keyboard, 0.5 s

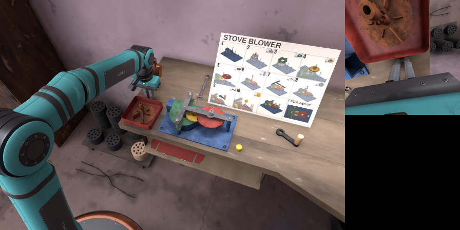R -162 766 737, 0 100 0, -93 0 36, 12. Camera 1583, -6 77 63, 100 7 0

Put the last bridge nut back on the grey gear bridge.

> d64 r55 s22 q45 x12
